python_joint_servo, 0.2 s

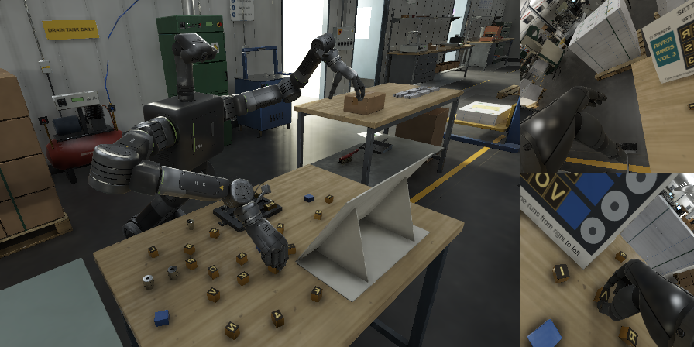R joints 109 59 -123 108 51 -52 77, 529 -309 25, 0 0 -100, 98 -18 0, 11, tips 15 28 124, 15 65 126, 7 43 74, -10 40 65, -21 39 59. L joints 105 52 -56 86 73 -100 26, 540 338 357, 0 0 -100, -100 1 0, 96, tips 15 12 123, 21 -106 124, 4 -106 125, -13 -107 122, -28 -104 102. Torso joints 244. Base. Camera 823 -905 612, -43 79 -42, 88 46 -4
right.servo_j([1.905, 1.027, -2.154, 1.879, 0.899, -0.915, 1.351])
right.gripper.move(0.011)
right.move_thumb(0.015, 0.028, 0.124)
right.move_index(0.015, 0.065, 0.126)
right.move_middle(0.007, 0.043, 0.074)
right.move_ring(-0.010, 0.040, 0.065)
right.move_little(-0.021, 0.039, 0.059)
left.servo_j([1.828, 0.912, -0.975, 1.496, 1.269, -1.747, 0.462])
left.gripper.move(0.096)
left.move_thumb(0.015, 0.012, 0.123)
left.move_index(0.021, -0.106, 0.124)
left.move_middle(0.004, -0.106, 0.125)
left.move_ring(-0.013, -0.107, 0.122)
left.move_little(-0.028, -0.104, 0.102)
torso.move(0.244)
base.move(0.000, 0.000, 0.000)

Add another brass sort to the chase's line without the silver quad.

right.gripper.move(0.000)
right.move_thumb(0.017, 0.043, 0.121)
right.move_index(0.017, 0.054, 0.122)
right.move_middle(0.006, 0.043, 0.071)
right.move_ring(-0.010, 0.040, 0.063)
right.move_little(-0.020, 0.039, 0.056)
